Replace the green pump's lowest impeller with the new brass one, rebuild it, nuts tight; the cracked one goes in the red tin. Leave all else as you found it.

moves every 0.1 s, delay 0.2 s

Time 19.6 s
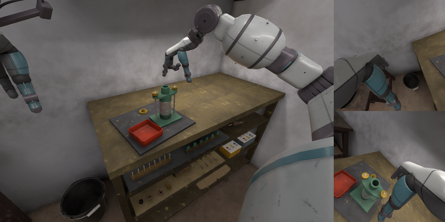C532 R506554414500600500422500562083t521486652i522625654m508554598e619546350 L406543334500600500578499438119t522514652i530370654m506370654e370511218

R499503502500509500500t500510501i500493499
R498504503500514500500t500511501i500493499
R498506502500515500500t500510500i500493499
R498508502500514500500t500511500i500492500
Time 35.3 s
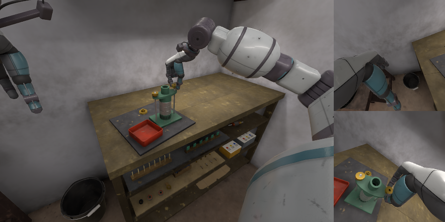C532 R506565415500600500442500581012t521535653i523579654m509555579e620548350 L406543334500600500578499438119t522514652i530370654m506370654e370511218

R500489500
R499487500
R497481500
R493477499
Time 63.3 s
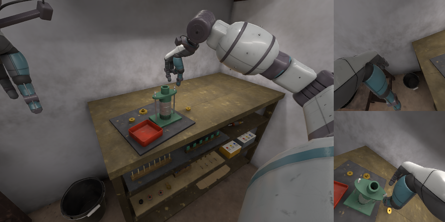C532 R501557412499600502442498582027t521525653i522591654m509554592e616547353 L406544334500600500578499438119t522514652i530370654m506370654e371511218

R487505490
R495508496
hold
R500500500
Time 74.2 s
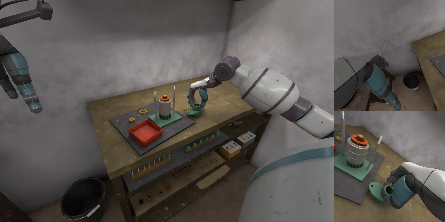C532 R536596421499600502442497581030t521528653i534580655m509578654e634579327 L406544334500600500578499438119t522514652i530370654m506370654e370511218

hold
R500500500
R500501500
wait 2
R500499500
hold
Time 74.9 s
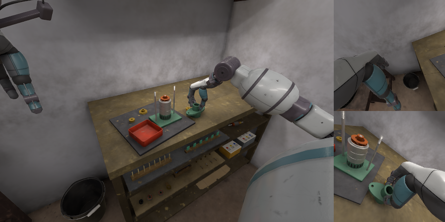C532 R536597421499600502442497581030t522528653i534580655m509578654e634579327 L406543334500600500578499438119t522514652i530370654m506370654e370511218

Rt505531491i496480493m499489496
hold
R500499500
hold
hold
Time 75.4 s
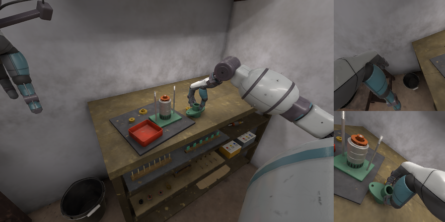C532 R536597421499600502442498581030t522528653i534580655m508577654e634579327 L406544334500600500578499438119t522514652i530370654m506370654e370511218

hold
R500501500t502523494i498486495m500493497
R500502500500501500500t500507499i499496499m500498499
Rt500499500i500501500m500501500
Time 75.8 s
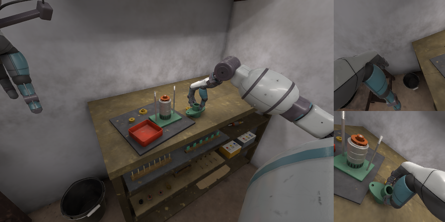C532 R536597421499600502442498581030t523528653i533580655m508577654e634579327 L406544334500600500578499438119t522514652i530370654m506370654e370511218

hold
Ri500501500m500501500
Rt500500499i500501500m500501500
Rt500497500i500503500m500504500
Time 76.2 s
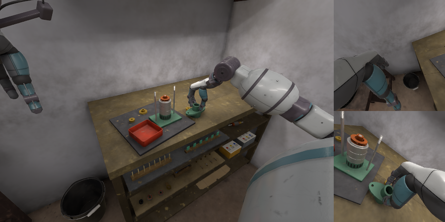C532 R537597421499600502442498582034t523526653i534582655m508578654e634579327 L406544334500600500578499438119t522514652i530370654m506370654e370511218

R500499500t500495499i500509499m500511500
R500491500t499492500i500511499m500514500
R500481501t499492500i500512499m501514500
R500467501t499491500i500511500m501512500
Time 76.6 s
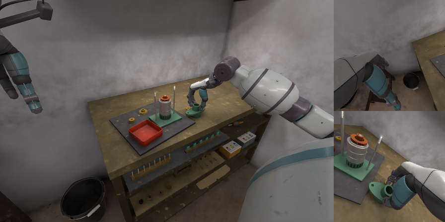C532 R537597421499600502442498582044t523522653i534587655m508585654e634579327 L406544334500600500578499438119t522514652i530370654m506370654e370511218

R499456500t500491500i500510500m501511500
R496451498t500491500i500510500m500510500
R492452497t500495500
R484456495
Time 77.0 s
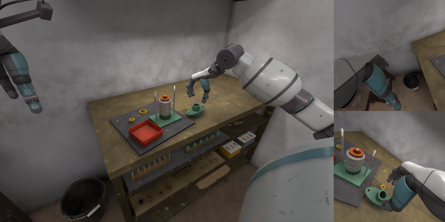C532 R536582421499600502442497582069t522512653i534601654m509601654e632576331 L406543334500600500578499438119t522514652i530370654m506370654e370511218

R476463493t500501500
R466472489
R458481486e489471519
R453490484
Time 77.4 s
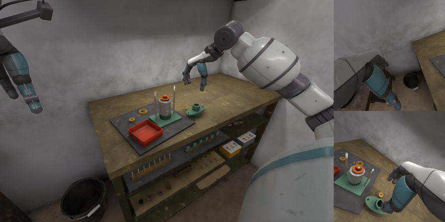C532 R529565418499600502443497582077t521509653i534606654m509606654e628568339 L406543334500600500578499438119t522514652i530370654m506370654e370511218

R452496483500499500500
R454499484
R457501485
R465507488
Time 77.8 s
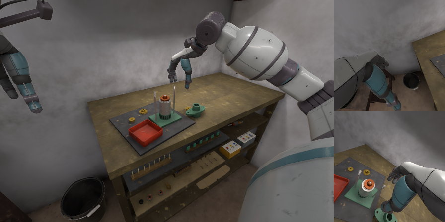C532 R507560411500600502442498581076t521509653i534606654m509606654e620553349 L406543334500600500578499438119t522514652i530370654m506370654e370511218

R474513491
R485517495
R494517498
R499512499
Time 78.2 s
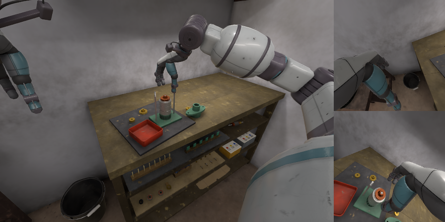C532 R495565407500600502442498581076t521509653i534606654m509606654e616547353 L406543334500600500578499438119t522514652i530370654m506370654e371511218

hold
R500500500
hold
R500501500
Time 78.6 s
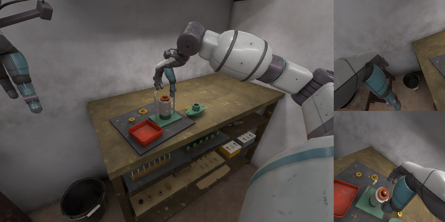C532 R495568407499600502442497581076t521509653i534606654m509606654e616548353 L406543334500600500578499438119t522514652i530370654m506370654e370511218

R500507500
R500514500
R500522500
R500527500
R500525500
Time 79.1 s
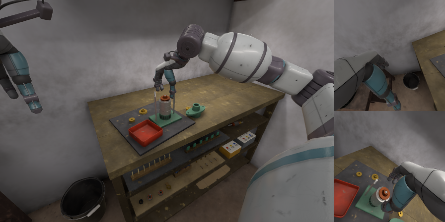C532 R494571407499600502442497581076t521509653i534606654m509606654e617549352 L406543334500600500578499438119t522514652i530370654m506370654e370511218

R500519500
R500510500
hold
hold
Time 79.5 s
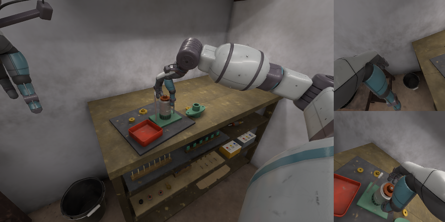C532 R494580407499600502442497581076t521509653i534606654m509606654e618551351 L406543334500600500578499438119t522514652i530370654m506370654e370511218

hold
Rt500505500i500495500m500497500
Rt500506500i500494500m500495500
Rt500506500i500494500
Rt500505500i500495500m500495500
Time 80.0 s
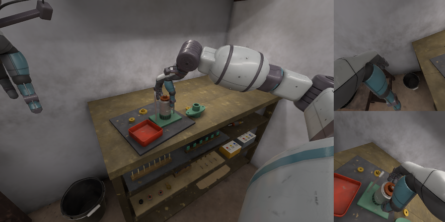C532 R494581407499600502442497581073t522511653i534604654m509605654e618551351 L406543334500600500578499438119t522514652i530370654m506370654e370511218

Rt500504500i500495500m500496500
Rt500504500i500495500m500496500
Rt500504500i500495500m500496500
Rt500499500i500496500m500496500
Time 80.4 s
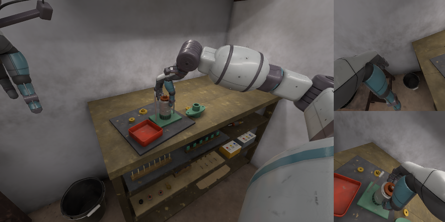C532 R494581407499600502442497581060t522518653i534596654m509598654e618551351 L406543334500600500578499438119t522514652i530370654m506370654e370511218

Ri500501500m500496500
Rm500496500
Rm500496500
Rm500496500
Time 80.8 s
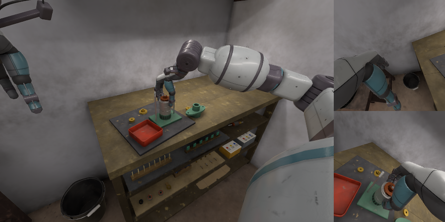C532 R494581407499600502442497581057t522517653i534595654m509594654e618551351 L406543334500600500578499438119t522514652i530370654m506370654e370511218

Rt500507500i500497500m500498500
Rt501522497i499490499m500492498
Rt502535493i499484498m500486496
Rt503537491i498483497m499483494
Rt503538491i498481497m499481494
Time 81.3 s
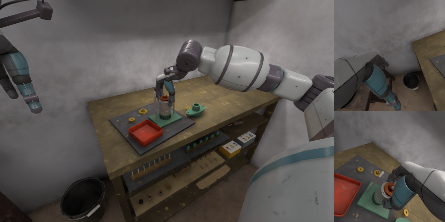C532 R494581407499600502442497581051t521521653i534594654m509591654e618551351 L406543334500600500578499438119t522514652i530370654m506370654e370511218

Ri498480496m499480494
Rm500481494
Rt504538490
hold
R500496500
R500490500
R499483500
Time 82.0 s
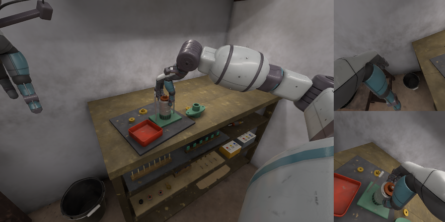C532 R494581407499600502442497581050t521521653i534593655m508590654e618551351 L406543334500600500578499438119t522514652i530370654m506370654e370511218

R499477499
R499473499
R499473499
R500476500
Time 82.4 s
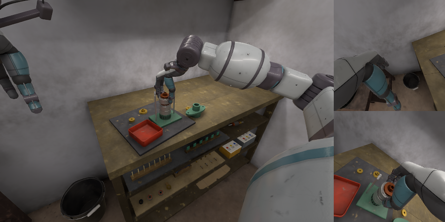C532 R495577407499600502442498581050t521521653i534593655m508590654e618550351 L406543334500600500578499438119t522514652i530370654m506370654e370511218

R501478501
R502474503
R503471506
R506472511
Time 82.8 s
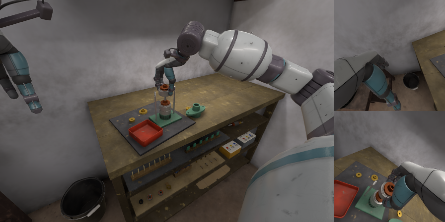C532 R495565407499600502442497581050t522521653i534593655m508590654e616547353 L406543334500600500578499438119t522514652i530370654m506370654e370511218

R510477516
R514487524m500485495
R518496530
R521506536
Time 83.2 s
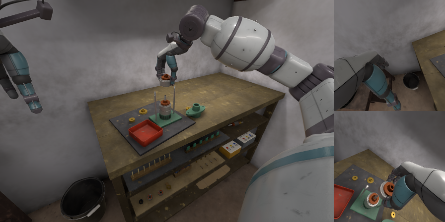C532 R498555412499600502442497581049t521521653i534593655m508588654e614545354 L406543334500600500578499438119t522514652i530370654m506370654e371511218

R524512540
R525516542e505504497
R525518542e505503496
R524522540e504503497
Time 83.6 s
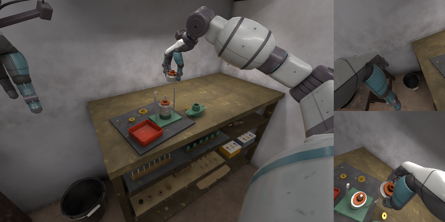C532 R506557426499600502442498581049t521521653i535593655m508588654e615546353 L406543334500600500578499438119t522514652i530370654m506370654e370511218

R523526539
R521532535
R519537531
R516542525
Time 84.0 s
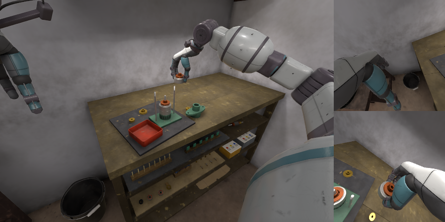C532 R517568445499600501442498581049t521521653i535593655m508588654e616548352 L406544334500600500578499438119t522514652i530370654m506370654e370511218

R512546520
R508549514
R505550508
R503545503
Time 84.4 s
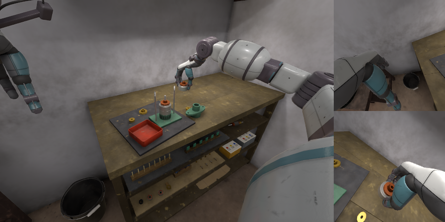C532 R523584454499600502442498581049t521521653i535593655m508588654e617549352 L406544334500600500578499438119t522514652i530370654m506370654e370511218

R501533500
R499519499
R499507499
hold
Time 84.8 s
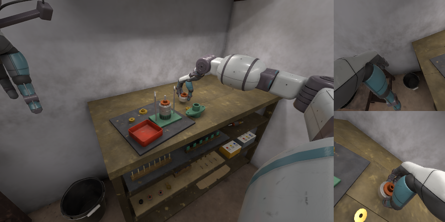C532 R524603456499600502442498581049t521521653i535593655m508588654e618552351 L406544334500600500578499438119t522514652i530370654m506370654e370511218

hold
hold
R500502500
R500504500
R500506500
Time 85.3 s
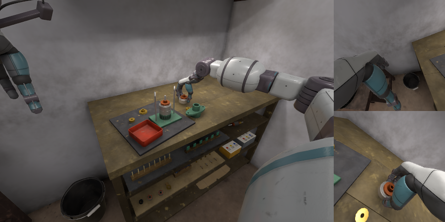C532 R524604456499600502442498581049t521521653i535593655m508588654e618552351 L406544334500600500578499438119t522514652i530370654m506370654e370511218

R500505500
hold
Rt505538490i497479496m500486496
hold
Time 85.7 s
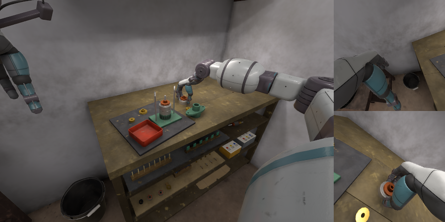C532 R524607457499600502442498581049t521521653i535593655m508588654e618552351 L406544334500600500578499438119t522514652i530370654m506370654e370511218

hold
R500500499t502519497i498489498m500492498
R500500499500501500500t499500500i500499500m500499500
Rt499499500i500500499m500500499
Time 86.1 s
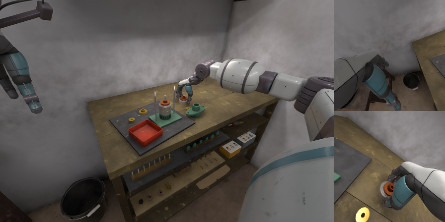C532 R524607457499600502442498581049t522522653i534594655m508588654e618552351 L406544334500600500578499438119t522514652i530370654m506370654e370511218

R500500500i500501500m500501500
Rt500500499
Ri500501500m500501500
Rt500496500i500505500m500505500
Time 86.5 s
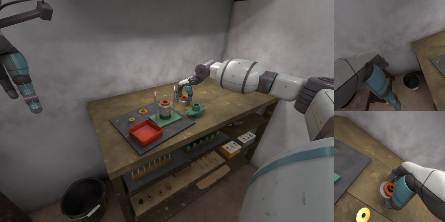C532 R524607456499600502443498582054t521519653i535595655m508590654e618552351 L406544334500600500578499438119t522514652i530370654m506370654e370511218

R500498500t500494500i500509500m500512500
R500490500t500491500i499510500m501513500
R500479500t500493500i499508500m501512500
R499464500i499504500
R498452498i500501500m500503500e499492502
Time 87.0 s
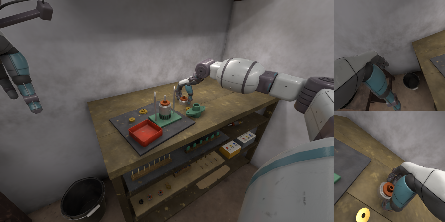C532 R524605456499600502442498582068t521513653i534604655m508600654e618552351 L406544334500600500578499438119t522514652i530370654m506370654e370511218

R496446494i500499500
R493448488t500501500
R487451480
R482458472
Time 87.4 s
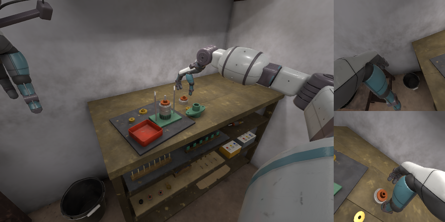C532 R524587455499600502442497582078t521509653i534607655m509606654e618550351 L406543334500600500578499438119t522514652i530370654m506370654e370511218

R478466465
R476473460
R474478456499499500500
R473481455
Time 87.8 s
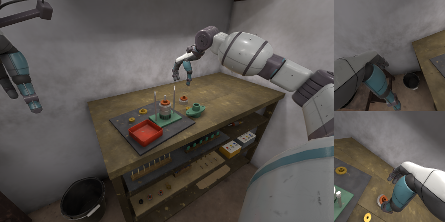C532 R515567442499600503443497582077t521510653i534606655m509606654e617548352 L406543334500600500578499438119t522514652i530370654m506370654e370511218

R473483455
R473484456
R474488458
R476496461499499500500
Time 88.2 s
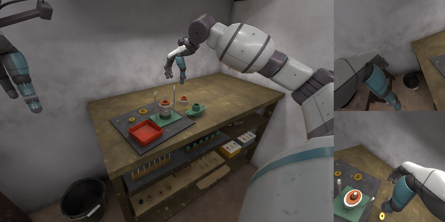C532 R506560426499600503442497582077t521510653i534606655m509606654e616547353 L406543334500600500578499438119t522514652i530370654m506370654e370511218

R482509469
R488521479
R494526489
R497524496
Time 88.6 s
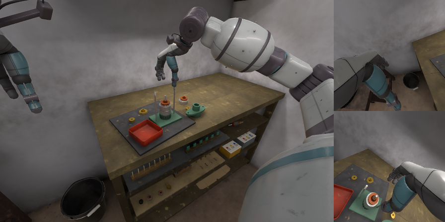C532 R496558410499600503442497581077t521510653i534606655m509606654e615545354 L406543334500600500578499438119t522514652i530370654m506370654e371511218

R499515499
hold
hold
R500500500
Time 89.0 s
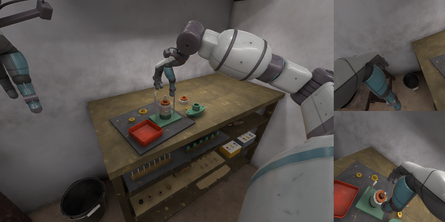C532 R494568407499600502441498581077t521510653i534606655m509606654e616548353 L406543334500600500578499438119t522514652i530370654m506370654e370511218

R500501500
R501507500
R501515500e504503497
R501524500e507503495
R501529500e505506495
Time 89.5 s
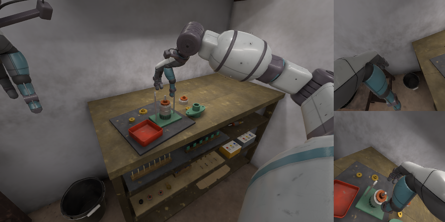C532 R494569407499600502441498581077t521510653i534606655m509606654e616548353 L406543334500600500578499438119t522514652i530370654m506370654e370511218

R501530500e506508495
R500527499
R501524499
R500518500
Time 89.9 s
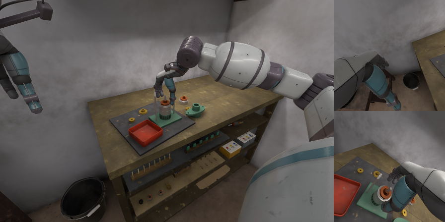C532 R494580407499600502441498581077t521510653i534606655m509606654e618550351 L406543334500600500578499438119t522514652i530370654m506370654e370511218

R500510500
R500503500
hold
hold
